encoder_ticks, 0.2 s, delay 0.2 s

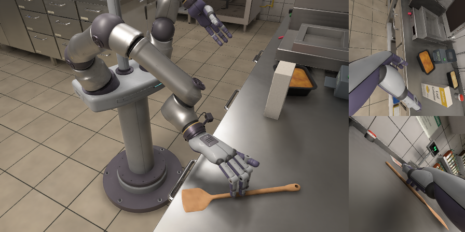R joints -11 57 73 49 -28 -62, 771 -150 -8, 51 -7 -86, 86 -1 52, 0, tips 71 105 88, 27 98 126, 6 104 133, -16 97 127. L joints -34 -4 127 112 -63 26, 385 217 203, 91 -11 -39, 18 -74 64, 106, tips 17 12 136, 28 -115 137, 6 -116 138, -18 -116 134. Camera 997 -509 549, -61 48 -63, 63 77 -2
1924,2692,2882,2610,1726,1337,0,71,105,88,27,98,126,6,104,133,-16,97,127,1666,2000,3494,3327,1332,2343,106,17,12,136,28,-115,137,6,-116,138,-18,-116,134

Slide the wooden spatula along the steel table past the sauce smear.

1923,2692,2881,2616,1727,1331,0,71,105,87,27,98,126,5,101,133,-16,96,127,1666,2000,3494,3327,1332,2343,106,17,12,136,28,-115,137,6,-116,138,-18,-116,134
